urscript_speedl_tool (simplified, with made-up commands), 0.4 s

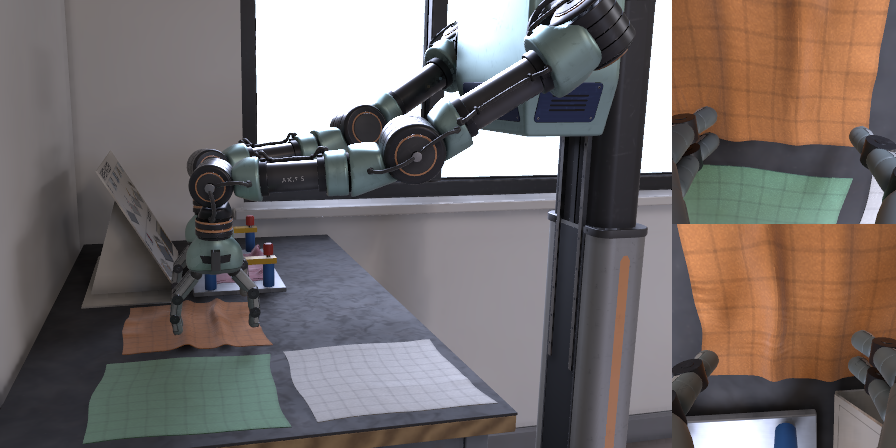R -236 387 1297, 1 100 -7, -98 0 -22, 107, tips 0 -63 146, 12 62 147, -12 61 147. L -196 387 1118, -2 100 6, 98 0 21, 107, tips 0 63 145, 12 -61 147, -12 -62 146. Base. Camera 426, 0 19 98, 100 -1 0

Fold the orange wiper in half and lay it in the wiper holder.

right: speedl(in_tool([-0.006, -0.003, 0.025, 0.00, -0.02, 0.00]), a=5)
right: rq_move(37)
right: set_thumb([0.000, 0.000, 0.000])
right: set_index([0.000, 0.000, 0.000])
right: set_middle([0.000, 0.000, 0.000])
left: speedl(in_tool([0.009, 0.000, 0.025, 0.01, -0.01, 0.00]), a=5)
left: rq_move(38)
left: set_thumb([0.000, 0.000, 0.000])
left: set_index([0.000, 0.000, 0.000])
left: set_middle([0.000, 0.000, 0.000])
set_base([0.000, 0.000, 0.000])
